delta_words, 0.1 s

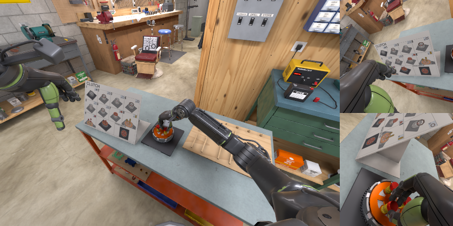R -22 541 466, 0 100 0, -75 0 66, 13, tips 15 33 124, 24 63 126, 5 61 125, -10 40 62, -21 40 56. L -277 230 264, 1 100 0, 22 0 -97, 96, tips 15 12 123, 21 -106 124, 4 -106 125, -13 -107 122, -28 -104 102. Base. Camera 656, 0 67 74, 100 0 0

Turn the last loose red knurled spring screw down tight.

R left 1 up 1 near 1 cw 27 close 13t502518493i498489496m500492496r500500497l500500499 L right 0 tipaway 0 B500500500
